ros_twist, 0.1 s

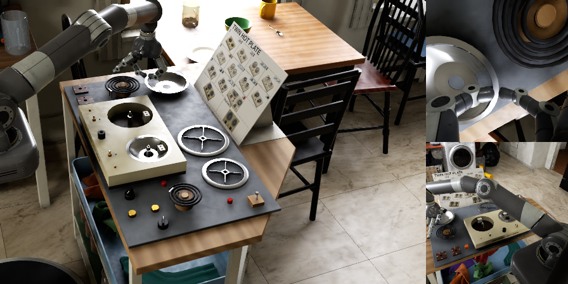R 685 421 895, 0 0 -100, -72 69 0, 6, tips 0 -17 158, 30 125 157, 0 13 160, -30 125 157. Base. Camera -41 -1405 2050, 40 70 -59, 89 -45 8

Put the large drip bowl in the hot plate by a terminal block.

twist: {linear: {x: 0.000, y: 0.000, z: 0.000}, angular: {x: 0.00, y: 0.00, z: 0.00}}
gripper: {position: 0.002}
thumb: {thumb_x: 0.000, thumb_y: -0.032, thumb_z: 0.001}
index: {index_x: 0.000, index_y: 0.000, index_z: 0.000}
middle: {middle_x: 0.000, middle_y: -0.013, middle_z: 0.001}
ring: {ring_x: 0.000, ring_y: 0.000, ring_z: 0.000}
cmd_vel: {linear: {x: 0.000, y: 0.000}, angular: {z: 0.00}}
